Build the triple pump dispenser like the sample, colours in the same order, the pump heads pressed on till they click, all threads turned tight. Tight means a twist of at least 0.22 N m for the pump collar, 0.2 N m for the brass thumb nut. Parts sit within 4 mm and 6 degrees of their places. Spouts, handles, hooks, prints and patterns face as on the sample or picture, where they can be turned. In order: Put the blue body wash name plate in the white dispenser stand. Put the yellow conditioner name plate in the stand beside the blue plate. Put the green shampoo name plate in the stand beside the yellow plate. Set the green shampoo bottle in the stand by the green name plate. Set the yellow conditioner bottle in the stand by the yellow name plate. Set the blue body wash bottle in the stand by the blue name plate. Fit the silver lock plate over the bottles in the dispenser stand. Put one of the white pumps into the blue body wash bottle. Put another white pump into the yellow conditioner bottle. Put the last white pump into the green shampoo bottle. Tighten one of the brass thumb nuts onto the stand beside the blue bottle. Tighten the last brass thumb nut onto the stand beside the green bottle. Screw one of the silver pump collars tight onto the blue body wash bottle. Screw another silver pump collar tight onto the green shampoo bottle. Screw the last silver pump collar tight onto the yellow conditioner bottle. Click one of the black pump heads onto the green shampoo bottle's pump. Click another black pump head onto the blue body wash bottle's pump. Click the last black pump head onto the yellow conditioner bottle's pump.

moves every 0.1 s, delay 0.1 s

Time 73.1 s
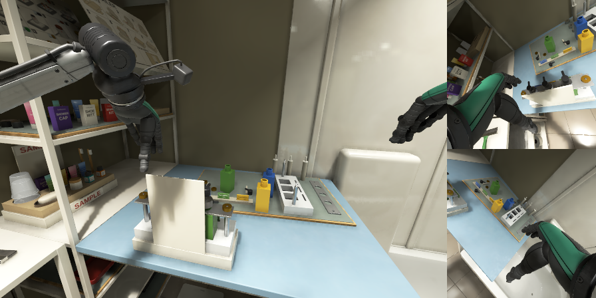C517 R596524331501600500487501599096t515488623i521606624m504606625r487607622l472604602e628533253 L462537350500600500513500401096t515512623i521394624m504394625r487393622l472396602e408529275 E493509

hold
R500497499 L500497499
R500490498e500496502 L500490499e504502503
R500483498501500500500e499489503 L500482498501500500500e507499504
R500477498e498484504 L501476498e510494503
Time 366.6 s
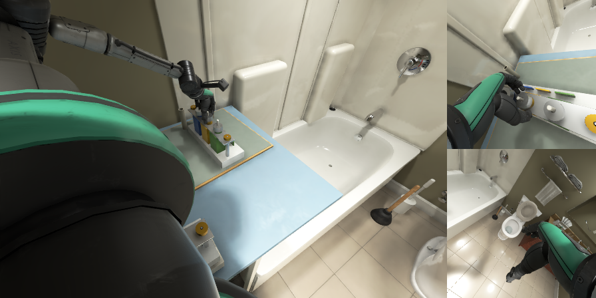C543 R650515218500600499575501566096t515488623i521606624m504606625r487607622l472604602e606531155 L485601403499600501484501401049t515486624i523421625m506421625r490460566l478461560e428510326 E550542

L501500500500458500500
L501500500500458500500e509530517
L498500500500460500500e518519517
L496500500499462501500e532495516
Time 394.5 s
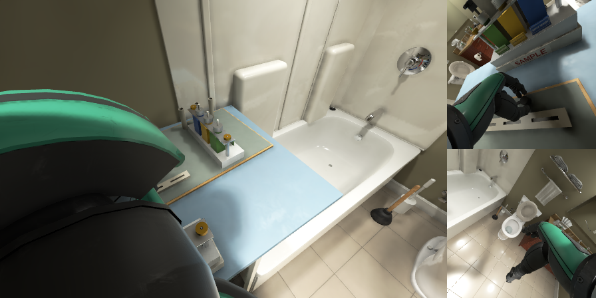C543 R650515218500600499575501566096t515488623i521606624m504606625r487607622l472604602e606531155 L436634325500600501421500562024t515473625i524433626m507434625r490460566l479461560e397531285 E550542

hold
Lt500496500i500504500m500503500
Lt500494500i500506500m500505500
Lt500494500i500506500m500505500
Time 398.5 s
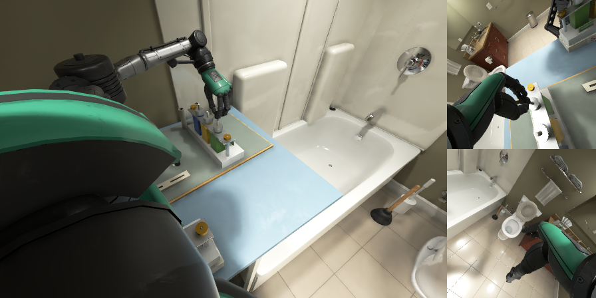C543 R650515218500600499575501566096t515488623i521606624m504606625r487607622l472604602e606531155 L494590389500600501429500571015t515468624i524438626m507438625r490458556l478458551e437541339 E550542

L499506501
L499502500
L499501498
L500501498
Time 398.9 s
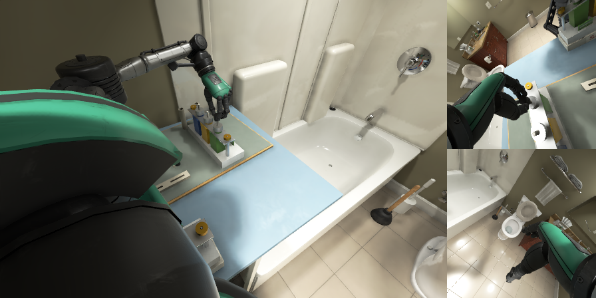C543 R650515218500600499575501566096t515488623i521606624m504606625r487607622l472604602e606531155 L493592389500600500429499571015t515468624i524438626m507438625r490458556l478458551e437541339 E550542

L501501499
L502501500
L502501501
L501501502
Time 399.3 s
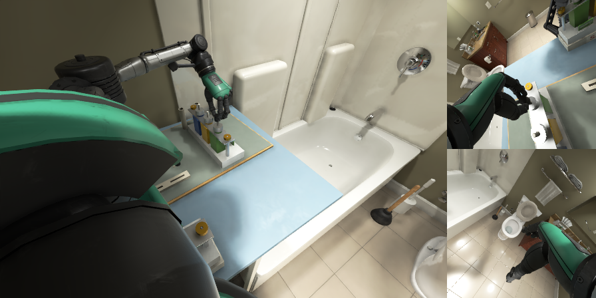C543 R650515218500600499575501566096t515488623i521606624m504606625r487607622l472604602e606531155 L494592388500600501429499571015t515468624i524438626m507438625r490458556l478458551e437541339 E550542

L500501502
L499502500
L499503499
L499503500
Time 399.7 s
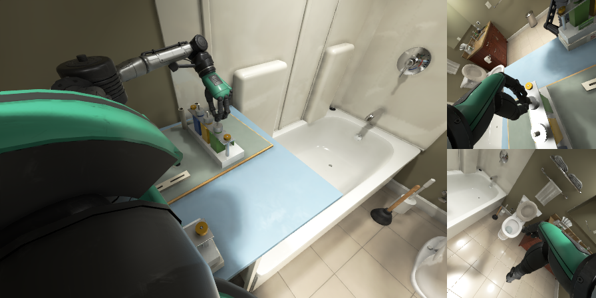C543 R650515218500600499575501566096t515488623i521606624m504606625r487607622l472604602e606531155 L494592389500600501429499571015t515468624i524438626m507438625r490458556l478458551e437542339 E550542

L499504500
hold
hold
L499505500500500500500t502480494i498511496m499510496r500499500
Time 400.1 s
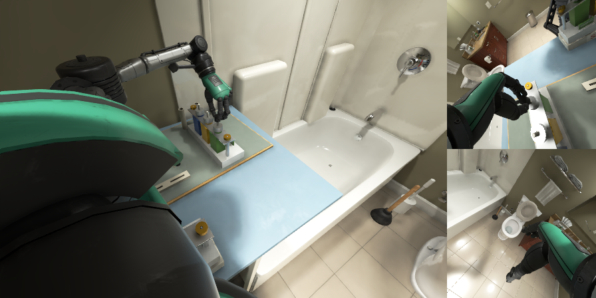C543 R650515218500600499575501566096t515488623i521606624m504606625r487607622l472604602e606531155 L494593389500600501429499571015t515468624i524438626m507438625r490458556l478458551e437542339 E550542

L499507500t503472489i498516494m499514494
L499509500500500500500t504471488m499514493
L499510500t504470488
L499511500
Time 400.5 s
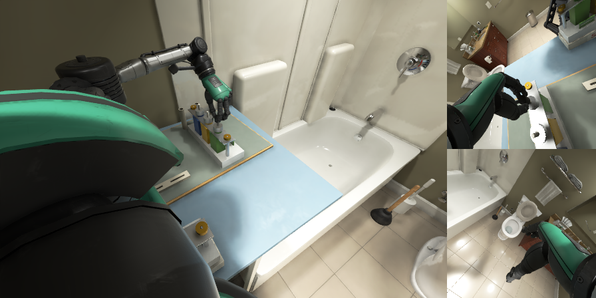C543 R650515218500600500575501566096t515488623i521606624m504606625r487607622l472604602e606531156 L494594389501600501429500571014t514468624i525440625m506439624r490457556l478458551e437542339 E550542

L499512501
hold
hold
L499504500
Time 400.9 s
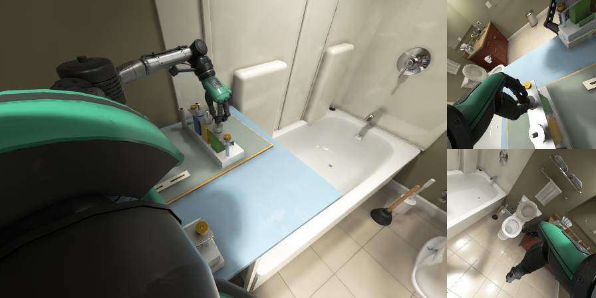C543 R650515218500600500575501566096t515488623i521606624m504606625r487607622l472604602e606531156 L494595389501600501429500571013t514468624i525441625m506439624r490457556l478458551e437542339 E550542

L499502501
L500502501
hold
L499502500
hold
Lt503476491i497510496m499510496
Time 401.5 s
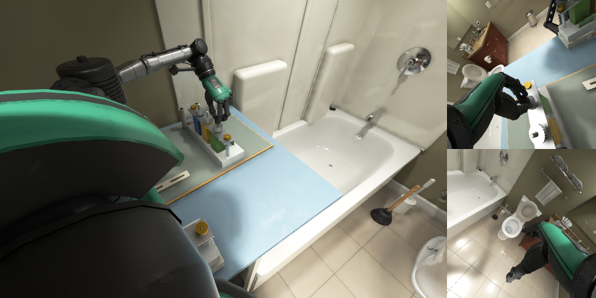C543 R650515218500600499575501566096t515488623i521606624m504606625r487607622l472604602e606531155 L494594389500600501429500571014t514468624i525440625m506439624r490457556l478458551e437542339 E550542

Lt501492498i499504499m500504499
Lt500501500i500499500m500499500
Lt500501500i500499500
Lt500501500i500498500m500498500
Lt500502500i500498500m500498500
Lt501505500i500495500m500495500r500501501l500501501
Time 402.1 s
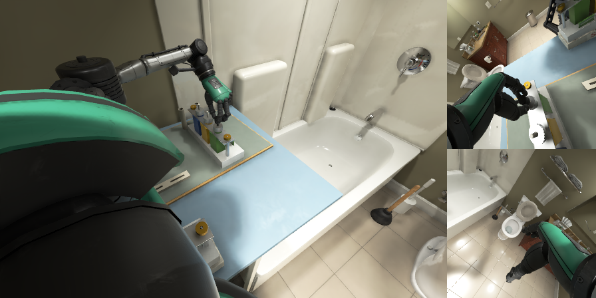C543 R650515218500600499575501566096t515488623i521606624m504606625r487607622l472604602e606531155 L494595389500600501429500571018t513471624i525438625m506437624r490457556l478458551e437542339 E550542

Lt501504500i499495500m500494500r500500503l500500503
L500499500t501502500m500496501r500502506l500501504
Lm500500501r500501503l501502506
Li499500500r500503504l501502504
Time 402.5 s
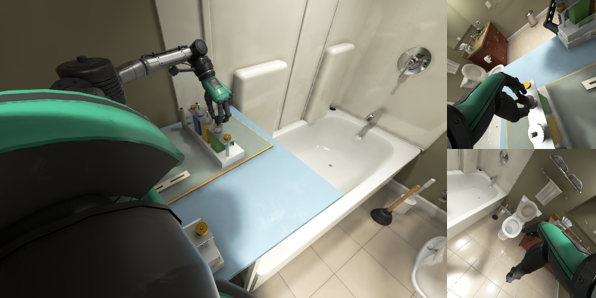C543 R650515218500600499575501566096t515488623i521606624m504606625r487607622l472604602e606531155 L494595389500600501429499571027t514475624i525433625m506431624r490458558l478458553e437542338 E550542

Lr500502503l500500502
Lr500501503l500500502
hold
Lr500499502
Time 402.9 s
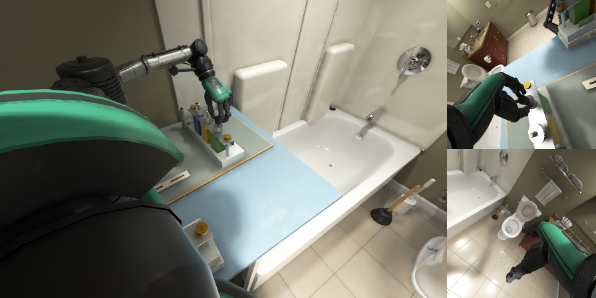C543 R650515218500600499575501566096t515488623i521606624m504606625r487607622l472604602e606531155 L494595389500600501429499571027t514475624i524433625m506432625r490461565l478460559e437542339 E550542

hold
L500500500500502500500l501501500
L501499500500505500500
L501499500500507500500
L501499499500507500500
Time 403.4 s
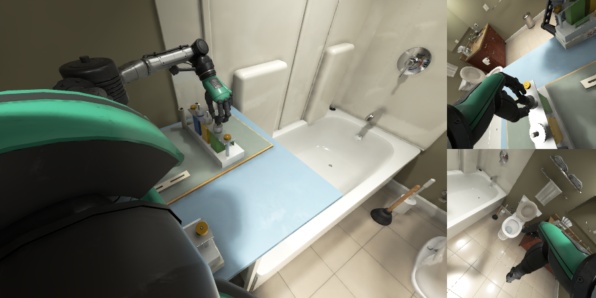C543 R650515218500600499575501566096t515488623i521606624m504606625r487607622l472604602e606531155 L494595389500600501433499574027t514475624i524433625m506432625r490460566l479461559e438542339 E550542

L500499499500506500500
L500499500500505500500
L500500500500503500500e503498501
Le502496502
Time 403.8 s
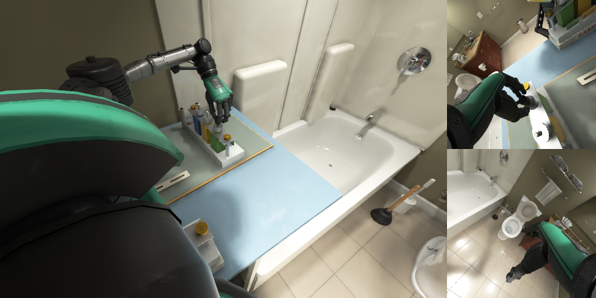C543 R650515218500600499575501566096t515488623i521606624m504606625r487607622l472604602e606531155 L494595388500600501439500579027t514475624i524433625m506432625r490460566l479461559e440543340 E550542

L500500500
Lt501497500i500502500m500503500
Lt501495500i500504500m500505500
Lt500495500i500504500m500505500
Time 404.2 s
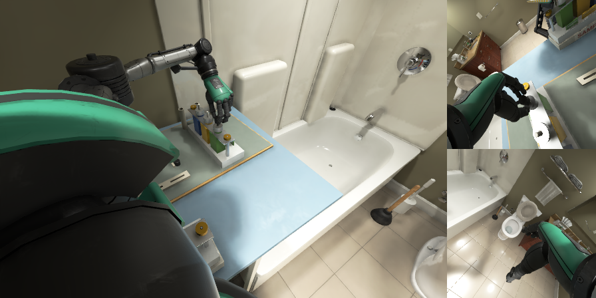C543 R650515218500600499575501566096t515488623i521606624m504606625r487607622l472604602e606531155 L494595388500600501439500580024t515473624i524434625m506434625r490460566l479461559e441542340 E550542

Lt500495500i500504500m500505500
Lt500501500i500504500m500505500
Lt500498500i500501500m500501500
Lt501492498i499502499m500502498r500500499
Lt501486496i499503498m500504497r500500497l500500498
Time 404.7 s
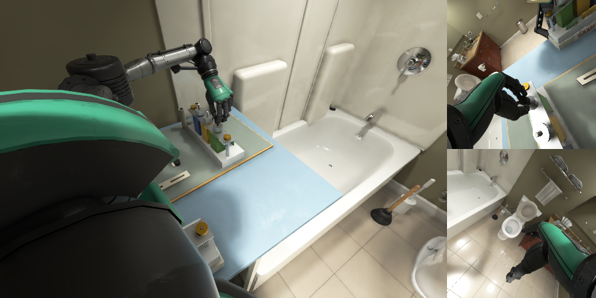C543 R650515218500600499575501566096t515488623i521606624m504606625r487607622l472604602e606531155 L494595388500600501439500580018t515471625i524437625m506439626r490460566l479461559e441542340 E550542

Lt501484495i499506498m500506497l501500497
Lr500500497
Lm500507498r500500497l501499497
Li499507498r500500497
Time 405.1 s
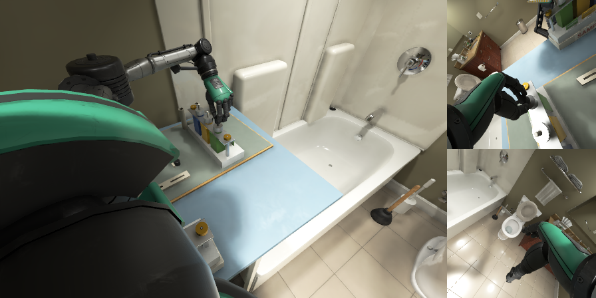C543 R650515218500600499575501566096t515488623i521606624m504606625r487607622l472604602e606531155 L494595388500600501439500580016t515469624i524437625m506438625r490460562l479461556e441542340 E550542

Lr500500497l500500498
Lr500499497l500500498
L500499500
L500498500
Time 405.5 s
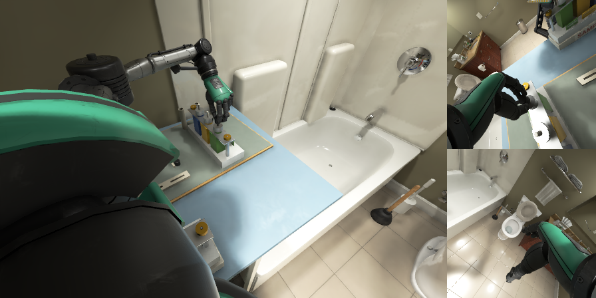C543 R650515218500600499575501566096t515488623i521606624m504606625r487607622l472604602e606531155 L494595388500600501439500580016t515469624i524438625m506439625r490460559l479460553e441542340 E550542

Lr500499498l500499498
hold
L500500499500495500500
L500501499500489500500r499499499l500499499
L500501499500487500500
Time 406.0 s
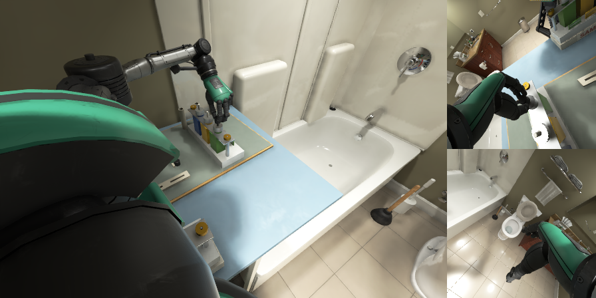C543 R650515218500600499575501566096t515488623i521606624m504606625r487607622l472604602e606531155 L494595388500600501435500576016t515469624i524438625m506439625r490459556l478459551e440542340 E550542

L500501500500488500500t502489497i499504499m500505498
L500501500500492500500t501496499i500501500m500502499r501500500
Lt501500500i500499500m500499500l500501501
Lt501501500i500498500
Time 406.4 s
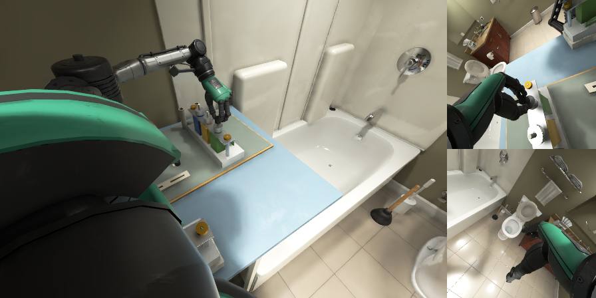C543 R650515218500600499575501566096t515488623i521606624m504606625r487607622l472604602e606531155 L494595389500600501425500566017t513469624i524438625m507438625r490458556l478458551e436541338 E550542

Lt501502500i500498500m500499500
Lt501502500i500497500m500498500
Lt501505500i500495500m500494500r500501502l501500501
Lt501504500i500497500r499501502
Li500498500r499501505l501501505
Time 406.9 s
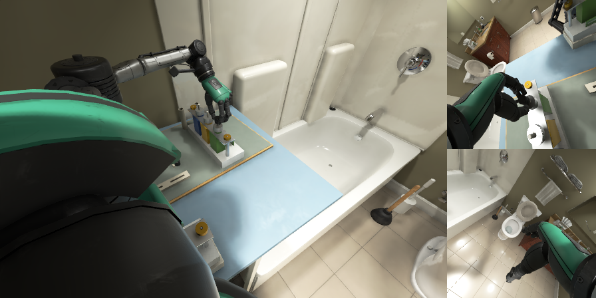C543 R650515218500600499575501566096t515488623i521606624m504606625r487607622l472604602e606531155 L494595388500600501425500566024t514473624i524434625m507434626r491458557l478459552e436541338 E550542

Ll500501504
L500498500
L500492500r500500502l500500502
L500486500r500500502
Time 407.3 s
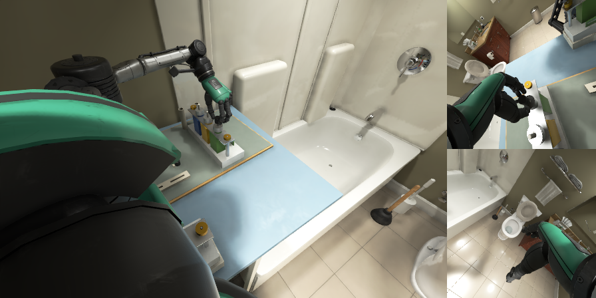C543 R650515218500600499575501566096t515488623i521606624m504606625r487607622l472604602e606531155 L494595388500600501425500566029t515475624i524432625m507431626r490459561l478460556e435541338 E550542

L500486500500501500500r500500502l500500502
L500490500500502500500r500500502
L500495500r500500502l501500501
L500498500r500500502l501500501
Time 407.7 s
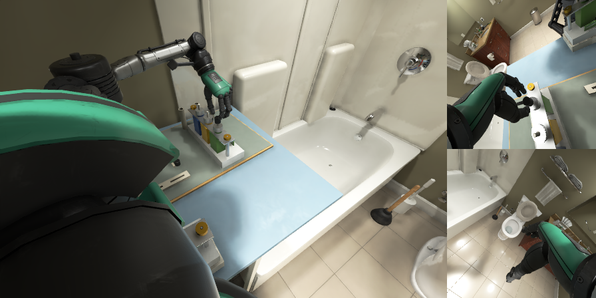C543 R650515218500600499575501566096t515488623i521606624m504606625r487607622l472604602e606531155 L494590388500600501426500567029t515476624i524432625m507431626r490459564l478461558e436540338 E550542

hold
hold
L495490498500502500500t500501500i500499500m500499500
L489483496500504500500
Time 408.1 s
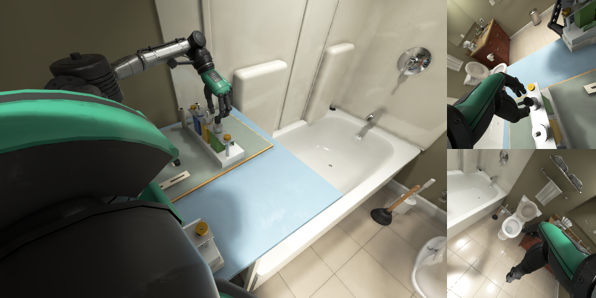C543 R650515218500600499575501566096t515488623i521606624m504606625r487607622l472604602e606531155 L494589388500600501426500568029t515476624i524432625m507431626r490459566l479461559e436540338 E550542

L477497492500506500500
L465519488500508500500
L461532486500509500500
L462537487500509500500
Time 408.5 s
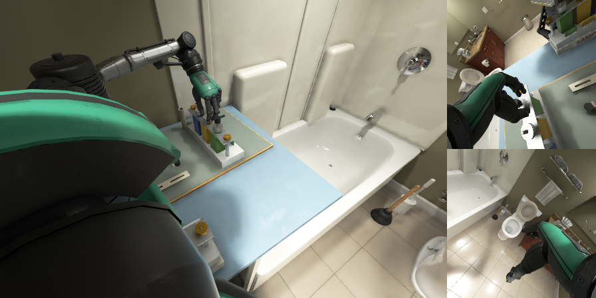C543 R650515218500600499575501566096t515488623i521606624m504606625r487607622l472604602e606531155 L482591384500600501434499575031t515476624i524431625m507430626r490459566l479461559e430540335 E550542

L464539488500509500500
L465539488500509500500
L464538487500509500500
L464538487500509500500
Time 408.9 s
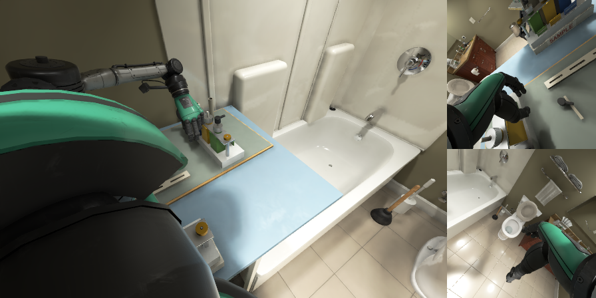C543 R650515218500600499575501566096t515488623i521606624m504606625r487607622l472604602e606531155 L467608379500600501445499583031t515476624i524431625m507430626r490459566l479461559e423539330 E550542

L467537488499509500500
L471536490500508500500
L481531494500506500500
L491523497500504501500
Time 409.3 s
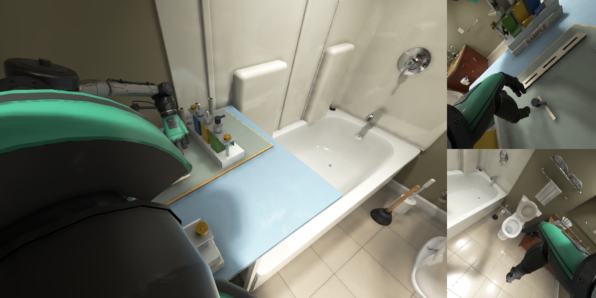C543 R650515218500600499575501566096t515488623i521606624m504606625r487607622l472604602e606531155 L453624374500600501456499590031t515476624i524431625m507430626r490459566l479461559e421540328 E550542

L497512499
hold
hold
hold
